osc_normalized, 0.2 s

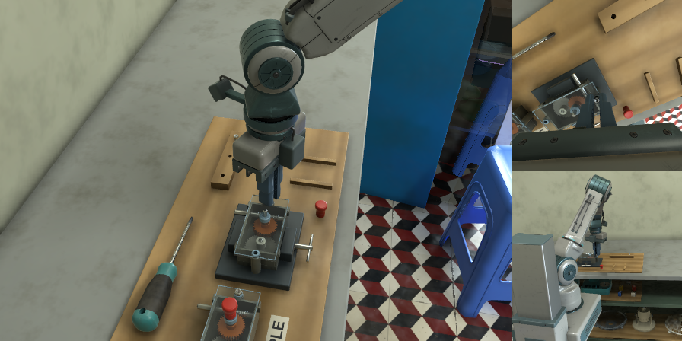R 588 12 893, 0 1 -100, -26 -97 -1, 8. Camera 414 541 1438, 26 -70 -67, -94 -34 -1

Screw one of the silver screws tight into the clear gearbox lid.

[0.000, 0.000, 0.000, 0.001, -0.001, -0.666, 1.00]
